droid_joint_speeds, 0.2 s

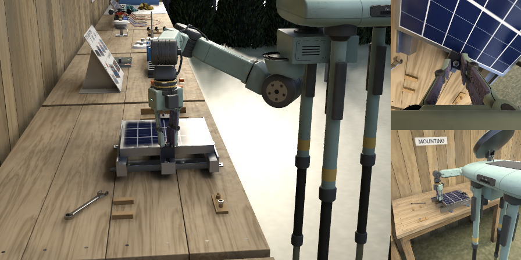R joints 32 111 -79 112 -66 91 148, 604 205 108, 0 0 -100, -91 -42 0, 22. Torso joints 616. Base. Camera 653 1662 599, -8 -95 -31, -100 9 -1

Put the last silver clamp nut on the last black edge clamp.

[0.00, 0.01, 0.02, -0.01, 0.01, 0.02, -0.03, 0.82, 0.000, 0.000, 0.000, 0.00]
